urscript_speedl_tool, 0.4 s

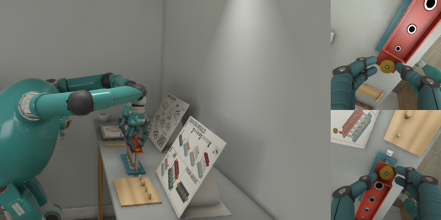R -108 435 1404, 0 100 1, -73 1 -68, 34, tips 0 -26 146, 12 25 147, -12 25 147. L -164 445 1620, 0 100 0, -71 0 -70, 34, tips 0 26 145, 12 -25 146, -12 -25 147. Camera 1392, 1 19 98, 100 -4 0

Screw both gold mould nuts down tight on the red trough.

speedl(in_tool([0.000, 0.001, 0.026, 0.00, 0.00, -0.03]), a=5) # right
rq_move(210) # right
set_thumb([0.000, 0.014, 0.000]) # right
set_index([0.000, -0.014, 0.000]) # right
set_middle([0.000, -0.023, 0.001]) # right
speedl(in_tool([0.000, 0.000, 0.000, 0.00, 0.00, 0.00]), a=5) # left
rq_move(200) # left
set_thumb([0.000, -0.003, 0.000]) # left
set_index([0.000, 0.025, 0.000]) # left
set_middle([0.000, 0.012, 0.000]) # left
